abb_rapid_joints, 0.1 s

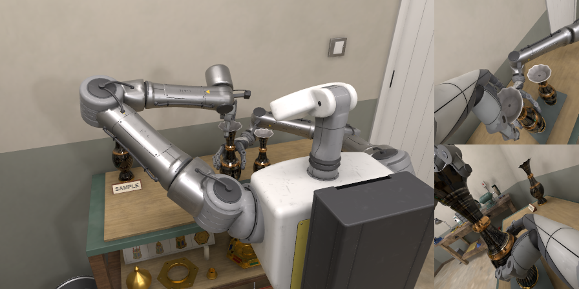R joints 68 34 -56 82 141 -69 2, 534 62 922, -87 32 -37, 34 94 0, 74, tips 11 5 134, 26 93 135, 7 97 135, -11 46 60. L joints 112 66 -83 134 83 -64 73, 528 62 1086, -1 0 -100, -89 45 1, 63, tips 10 3 134, 16 -105 135, 7 -47 80, -11 -44 71. Torso joints 605. Base. Camera -467 382 1593, 85 -23 -48, -28 -96 -3
T_ROB_R: MoveAbsJ [67.5,34.0,-55.9,81.6,141.2,-69.1,2.0], vmax, fine, tool0;
T_ROB_R: g_MoveTo 74.0;
T_ROB_R: Set_thumb [11.1,4.9,133.7];
T_ROB_R: Set_index [26.5,93.0,135.2];
T_ROB_R: Set_middle [7.2,97.3,135.2];
T_ROB_R: Set_ring [-10.8,46.4,60.0];
T_ROB_L: MoveAbsJ [112.2,66.2,-83.0,134.4,82.5,-64.1,72.9], vmax, fine, tool0;
T_ROB_L: g_MoveTo 63.2;
T_ROB_L: Set_thumb [9.8,3.1,133.8];
T_ROB_L: Set_index [16.0,-105.3,135.2];
T_ROB_L: Set_middle [7.0,-47.2,80.2];
T_ROB_L: Set_ring [-10.8,-43.6,71.1];
Set_torso [605.5];
Set_base [0.0,0.0,0.0];

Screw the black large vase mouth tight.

T_ROB_R: MoveAbsJ [67.3,33.8,-56.0,81.5,141.0,-69.0,1.6], vmax, fine, tool0;
T_ROB_R: g_MoveTo 59.5;
T_ROB_R: Set_thumb [14.1,30.0,132.8];
T_ROB_R: Set_index [24.7,80.7,134.6];
T_ROB_R: Set_middle [5.6,85.3,134.2];
T_ROB_R: Set_ring [-10.8,45.6,60.6];
T_ROB_L: MoveAbsJ [117.9,59.6,-86.7,134.3,81.6,-79.6,102.9], vmax, fine, tool0;
T_ROB_L: g_MoveTo 60.3;
T_ROB_L: Set_thumb [10.3,0.1,133.8];
T_ROB_L: Set_index [16.0,-101.3,135.2];
T_ROB_L: Set_middle [7.0,-47.2,80.3];
T_ROB_L: Set_ring [-11.3,-43.9,70.3];
Set_torso [604.6];
Set_base [0.1,0.0,0.0];
